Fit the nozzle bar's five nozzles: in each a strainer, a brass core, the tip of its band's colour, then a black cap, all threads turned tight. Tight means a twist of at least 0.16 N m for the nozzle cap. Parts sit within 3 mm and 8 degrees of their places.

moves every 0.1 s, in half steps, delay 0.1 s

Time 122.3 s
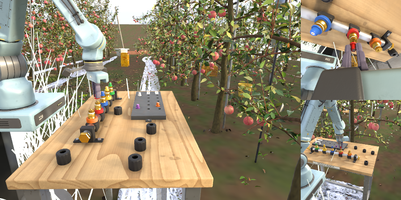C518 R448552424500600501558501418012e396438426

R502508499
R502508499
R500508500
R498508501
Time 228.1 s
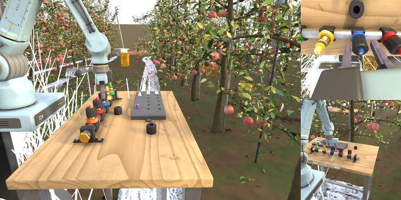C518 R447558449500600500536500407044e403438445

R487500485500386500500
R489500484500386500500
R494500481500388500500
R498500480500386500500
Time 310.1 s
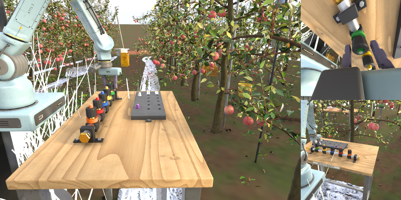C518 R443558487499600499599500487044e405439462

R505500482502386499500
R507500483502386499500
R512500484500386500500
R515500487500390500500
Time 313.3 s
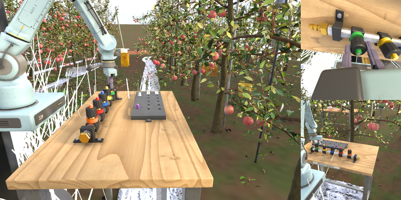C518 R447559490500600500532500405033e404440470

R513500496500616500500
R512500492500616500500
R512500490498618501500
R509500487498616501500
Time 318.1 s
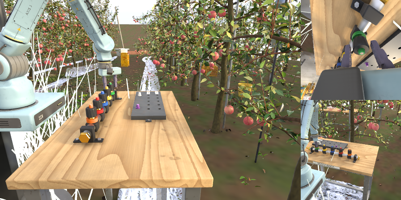C518 R444559483499600500572501570044e408441451

R514500498500432500500
R507500502500462500500
R502502501501486502500
R500500500
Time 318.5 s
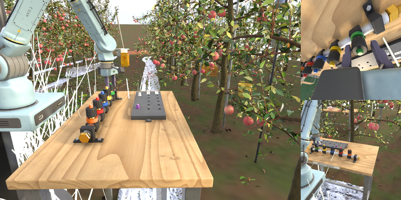C518 R446559482499600500537500593044e411443446

hold
R500500500499502498481
R500500500
R500500500500500500500
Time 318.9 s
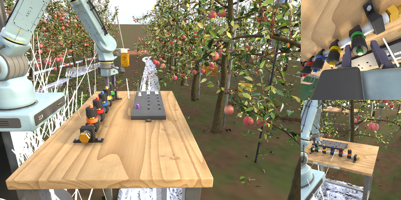C518 R447559482499600500537500593041e411443446

hold
hold
hold
R497500497500506500500
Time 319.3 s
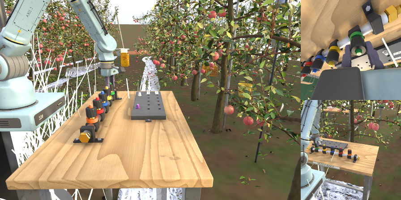C518 R447559483499600500537500593032e411443446

R494500500500530500490
R490500501500558500500
R489500505500588500500
R488500508500608500500
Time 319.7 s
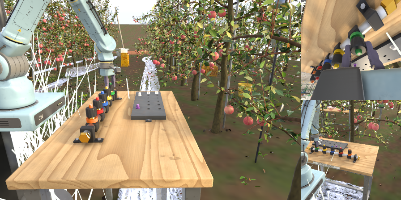C518 R446559484499600500562500578032e410443448

R491500511500616500500
R493500512500616500500
R496500514500618500500
R500500515500620500500
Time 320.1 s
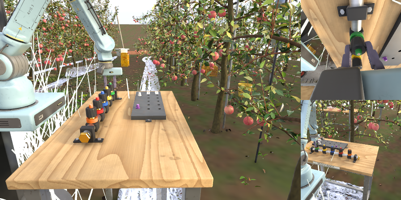C518 R444559486499600500600501506032e407440457

R504500513500620500500
R505500511500620500500
R509500510500620500500
R511500507498618501500
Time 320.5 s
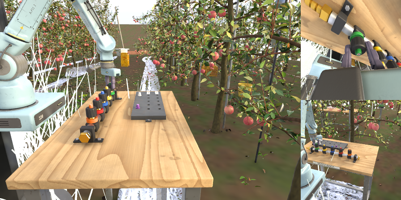C518 R446559490499600500568501427032e405440466

R514500504498618501500
R515500500498620501500
R513500496498620501500
R513500494498618501500
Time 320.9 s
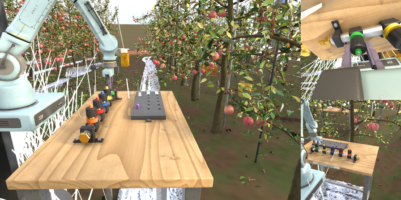C518 R449559490499600500487500401032e404441474

R512500490498618501500
R511500486498618501500
R508500485498618501500
R505500482498620501500
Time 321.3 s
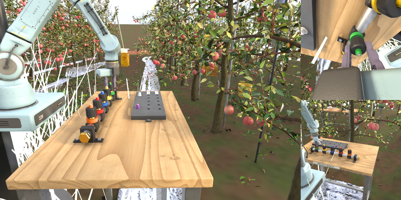C518 R452559489500600500416500445032e402442482

R501500483498618501500
R499500482498616501500
R495500483498604501500
R494500485498592501500
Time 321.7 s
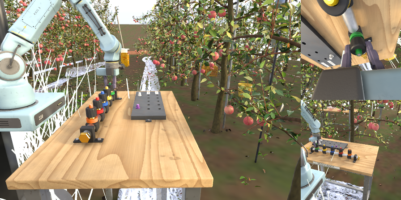C518 R452559485500600500404500528032e400444489

R492500488500576500500
R493500492500564500500
R493500492499552502500
R494500493498544501500
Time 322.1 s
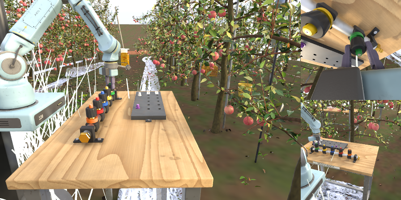C518 R451559483500600499431501572032e398446495

R494500495500538500500
R497500497500532500500
R498500499500520500500
R500500500
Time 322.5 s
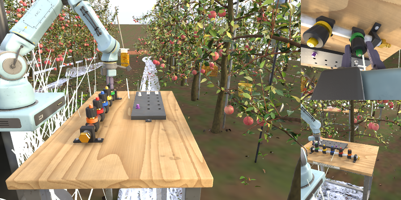C518 R450559483500600499449501586033e397447498

hold
hold
R502500499500502500510
hold
hold
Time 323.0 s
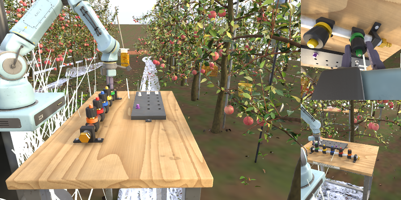C518 R450559482500600499450501587036e397447499

R500500500500502500500
hold
hold
R499496498500500500517
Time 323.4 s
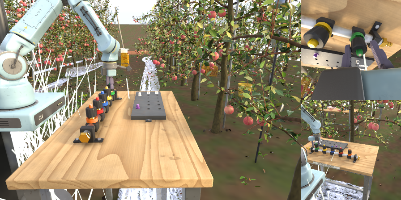C518 R450559482500600499451501587043e397447499

R501490498
R501472498
R502450499
R500418500
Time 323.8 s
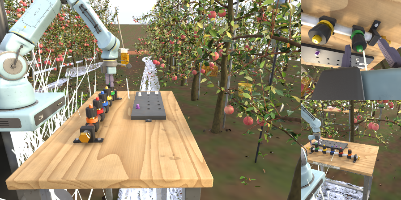C518 R451555482500600499451501587060e396446498

R500394500
R500390500
R500400500
R500420500
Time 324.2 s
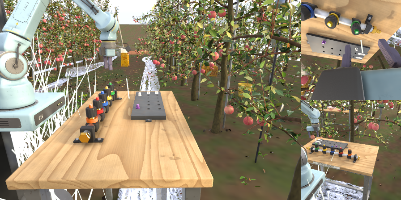C518 R451533482500600499451500587060e384437492

R500444500
R502472499
R502492499
hold
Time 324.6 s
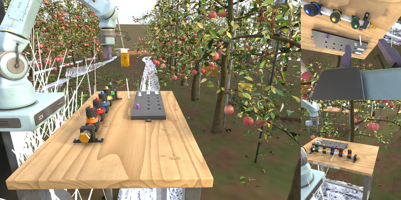C518 R451522482500600499451501587060e378433487

hold
hold
hold
hold
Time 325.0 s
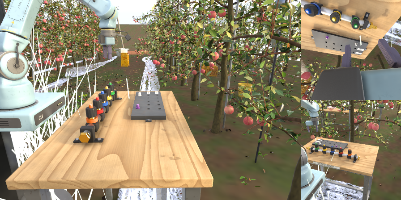C518 R451523482500600499451501587060e378434487

hold
hold
hold
hold
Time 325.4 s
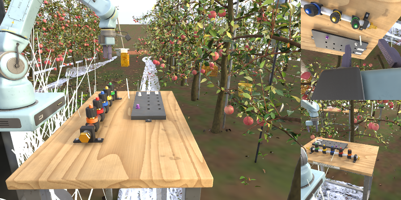C518 R451523482500600499451501587060e378434487

done
